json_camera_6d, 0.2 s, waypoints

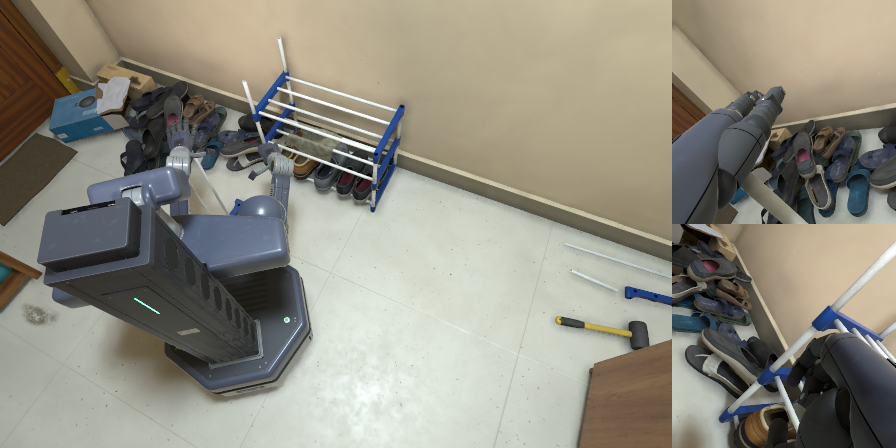R -275 -250 1556, -12 19 98, -46 -88 12, 19, tips 17 23 107, 17 71 108, 6 43 74, -10 40 66, -21 39 59. L -525 -281 1428, -8 5 100, 28 96 -2, 29, tips 55 -104 74, 27 -143 97, 4 -153 102, -18 -145 97, -40 -123 85. Base. Camera 1586, -5 -48 -88
{"right": {"position": [-0.275, -0.250, 1.556], "rotation": [-0.882, 0.433, -0.188, -0.457, -0.882, 0.115], "gripper": 0.019, "thumb": [0.017, 0.023, 0.107], "index": [0.017, 0.071, 0.108], "middle": [0.006, 0.043, 0.074], "ring": [-0.010, 0.040, 0.066], "little": [-0.021, 0.039, 0.059]}, "left": {"position": [-0.525, -0.281, 1.428], "rotation": [0.955, -0.281, 0.089, 0.284, 0.959, -0.021], "gripper": 0.029, "thumb": [0.055, -0.104, 0.074], "index": [0.027, -0.143, 0.097], "middle": [0.004, -0.153, 0.102], "ring": [-0.018, -0.145, 0.097], "little": [-0.040, -0.123, 0.085]}, "base": [0.000, 0.000, 0.000]}

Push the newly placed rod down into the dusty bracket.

{"right": {"position": [-0.275, -0.250, 1.557], "rotation": [-0.882, 0.432, -0.188, -0.457, -0.882, 0.117], "gripper": 0.019, "thumb": [0.016, 0.023, 0.107], "index": [0.017, 0.071, 0.107], "middle": [0.006, 0.044, 0.073], "ring": [-0.010, 0.040, 0.066], "little": [-0.021, 0.039, 0.060]}, "left": {"position": [-0.528, -0.282, 1.430], "rotation": [0.954, -0.282, 0.098, 0.283, 0.959, -0.001], "gripper": 0.030, "thumb": [0.056, -0.103, 0.074], "index": [0.027, -0.143, 0.097], "middle": [0.004, -0.153, 0.102], "ring": [-0.018, -0.145, 0.098], "little": [-0.040, -0.123, 0.085]}, "base": [0.000, 0.000, 0.000]}
